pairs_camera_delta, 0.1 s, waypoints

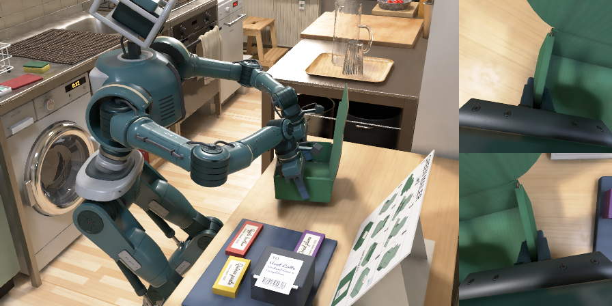R 215 114 1531, 38 84 38, -17 47 -87, 9. L 254 6 1730, 39 84 37, -17 47 -87, 9. Base. Camera 1682, -2 -88 -47

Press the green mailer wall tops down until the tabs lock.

R: position x=+0 y=-1 z=+2 rotation rx=+0.3 ry=+0.1 rz=-0.1 grip=-9 | L: position x=-1 y=+1 z=-2 rotation rx=-0.2 ry=+0.3 rz=+0.2 grip=-9 | base forward=+7 left=-39 turn_left=+2.9
